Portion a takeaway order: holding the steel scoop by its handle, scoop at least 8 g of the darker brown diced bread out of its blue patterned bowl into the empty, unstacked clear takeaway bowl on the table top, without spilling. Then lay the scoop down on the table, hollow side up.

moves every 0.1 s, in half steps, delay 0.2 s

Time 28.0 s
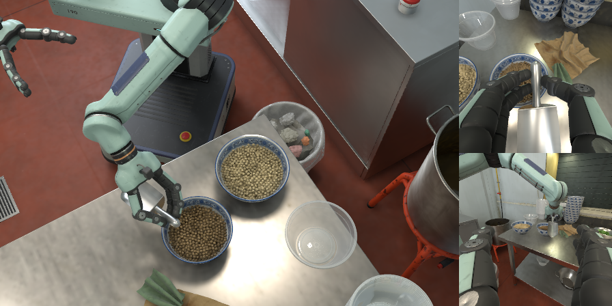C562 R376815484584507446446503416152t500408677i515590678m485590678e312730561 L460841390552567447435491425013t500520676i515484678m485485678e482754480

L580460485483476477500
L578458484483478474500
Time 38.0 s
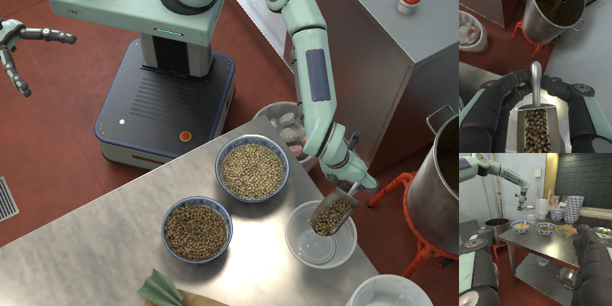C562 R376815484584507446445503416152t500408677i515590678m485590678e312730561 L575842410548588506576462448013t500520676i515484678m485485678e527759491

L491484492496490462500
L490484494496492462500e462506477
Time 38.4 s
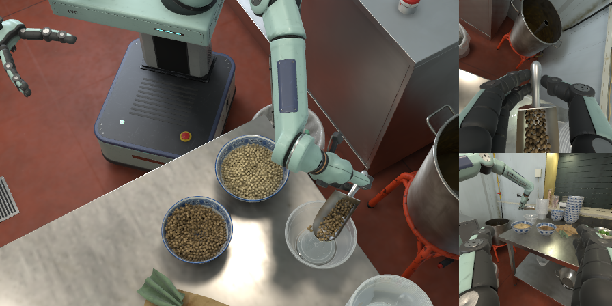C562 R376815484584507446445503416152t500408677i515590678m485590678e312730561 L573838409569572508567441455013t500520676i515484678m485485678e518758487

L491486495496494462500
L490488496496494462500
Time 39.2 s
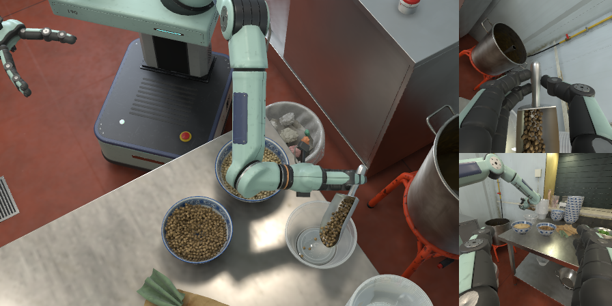C562 R376815484584507446445503416152t500408677i515590678m485590678e312730561 L571832408596526512528411463013t500520676i515484678m485485678e500769476

L493496505499498462500
L495498506496500462500e477556480
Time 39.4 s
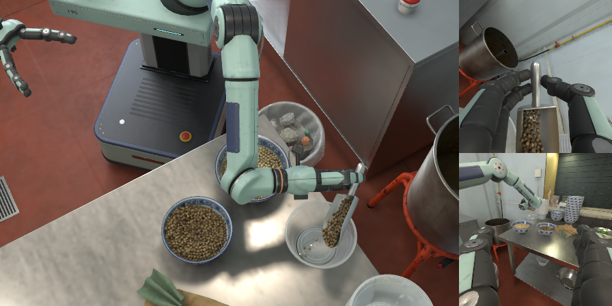C562 R376815484584507446445503416152t500408677i515590678m485590678e312730561 L570831408598513513516408465013t500520676i515484678m485485678e496774473

L495500506498500463500
L498500506499500467500
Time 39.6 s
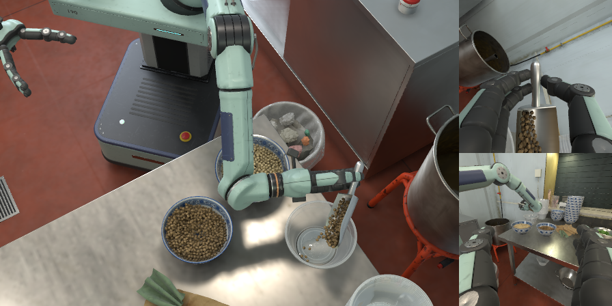C562 R376815484584507446445503416152t500408677i515590678m485590678e312730561 L569830409599499513503406465013t500520676i515484678m485485678e494780471

L497500503499502477500
L497500503499502486500m500521490
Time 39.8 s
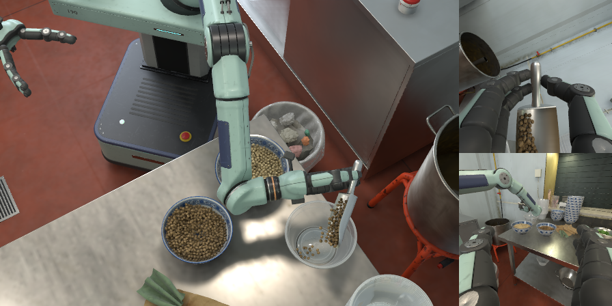C562 R376815484584507446445503416152t500408677i515590678m485590678e312730561 L569830409598486513491406466013t500520676i515484678m485485678e492786470

L499498502498500493500
hold
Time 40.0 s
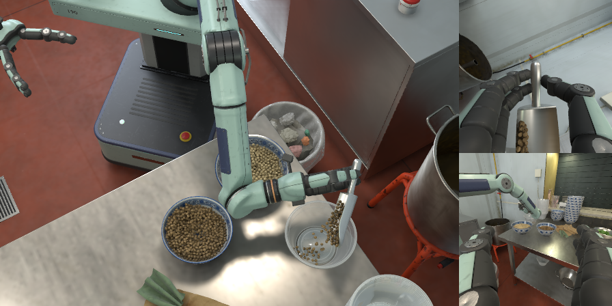C562 R376815484584507446445503416152t500408677i515590678m485590678e312730561 L568829409597479512484407466013t500520676i515484678m485485678e491788469

hold
hold
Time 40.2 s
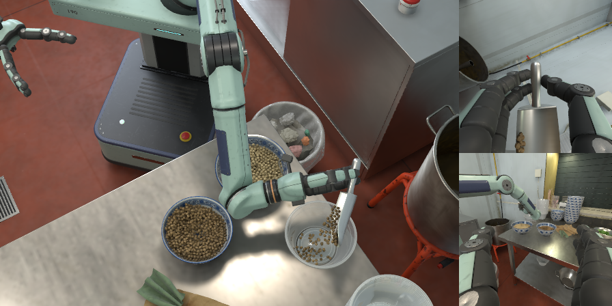C562 R376815484584507446445503416152t500408677i515590678m485590678e312730561 L568829410597477512482407467013t500520676i515484678m485486678e490789469

hold
hold
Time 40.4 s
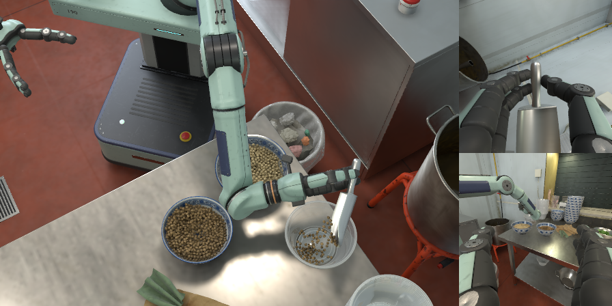C562 R376815484584507446446503416152t500408677i515590678m485590678e312730561 L568829410597477512482407467013t500520676i515484678m485486678e491789469

hold
hold
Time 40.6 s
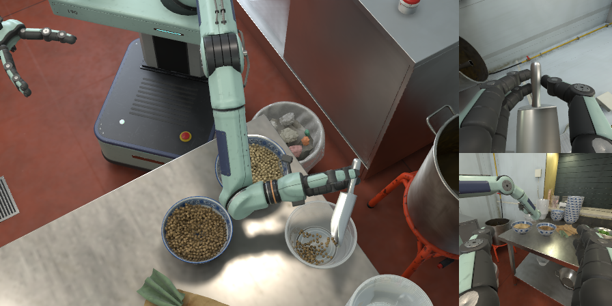C562 R376815484584507446446503416152t500408677i515590678m485590678e312730561 L568829410597477512482407467013t500520676i515484678m485486678e491789469

hold
hold
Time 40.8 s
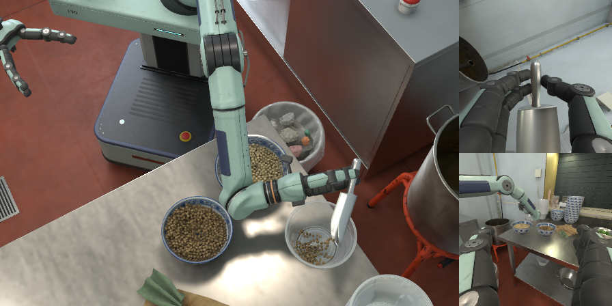C562 R376815484584507446446503416152t500408677i515590678m485590678e312730561 L568829410597477512482407467013t500520676i515484678m485486678e491789469

hold
hold
